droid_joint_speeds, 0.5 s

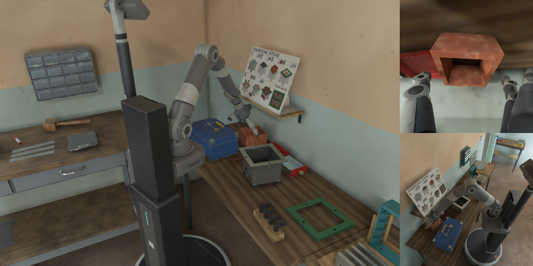R joints -12 38 2 103 -56 32 -13, 700 68 111, 39 -23 -89, 51 86 0, 152, tips 0 -93 176, 30 124 157, 0 91 178, -30 124 157. Torso joints 793. Base. Camera -662 -985 931, 59 67 -45, 73 -68 -5

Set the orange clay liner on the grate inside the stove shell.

[-0.01, 0.09, -0.04, -0.04, -0.03, -0.07, 0.07, 0.02, 0.000, 0.016, 0.000, 0.000, 0.000, 0.000, 0.000, -0.017, 0.000, 0.000, 0.000, 0.000, 0.000, 0.000, 0.000, 0.000]
